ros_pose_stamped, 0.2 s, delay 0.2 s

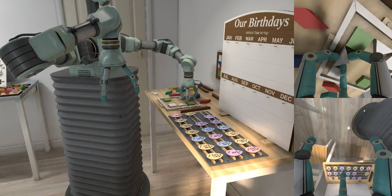R 276 -353 257, 0 0 -100, 0 100 0, 142, tips 0 -82 147, 71 41 147, -71 41 147. L 470 302 17, 0 -1 -100, -1 -100 1, 24, tips 0 21 132, 17 -9 132, -18 -9 132. Base. Camera 605 -1030 468, -28 91 -31, 96 28 -4
right_pose: {position: {x: 0.2756, y: -0.3535, z: 0.2575}, orientation: {x: 0.000, y: -1.000, z: -0.001, w: 0.001}}
right_gripper: {position: 0.1421}
right_thumb: {thumb_x: 0.0000, thumb_y: -0.0818, thumb_z: 0.1467}
right_index: {index_x: 0.0707, index_y: 0.0408, index_z: 0.1467}
right_middle: {middle_x: -0.0707, middle_y: 0.0408, middle_z: 0.1467}
left_pose: {position: {x: 0.4703, y: 0.3018, z: 0.0172}, orientation: {x: 1.000, y: -0.005, z: -0.002, w: 0.006}}
left_gripper: {position: 0.0243}
left_thumb: {thumb_x: 0.0000, thumb_y: 0.0211, thumb_z: 0.1323}
left_index: {index_x: 0.0169, index_y: -0.0092, index_z: 0.1319}
left_middle: {middle_x: -0.0177, middle_y: -0.0093, middle_z: 0.1320}
base: {forward: 0.0000, left: 0.0000, turn_left: 0.000}

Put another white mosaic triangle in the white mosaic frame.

right_pose: {position: {x: 0.2755, y: -0.3533, z: 0.2575}, orientation: {x: 0.000, y: -1.000, z: 0.000, w: 0.001}}
left_pose: {position: {x: 0.4712, y: 0.3024, z: 0.0144}, orientation: {x: 1.000, y: -0.001, z: -0.005, w: 0.012}}
left_gripper: {position: 0.0219}
left_thumb: {thumb_x: 0.0000, thumb_y: 0.0204, thumb_z: 0.1319}
left_index: {index_x: 0.0150, index_y: -0.0087, index_z: 0.1312}
left_middle: {middle_x: -0.0163, middle_y: -0.0096, middle_z: 0.1316}
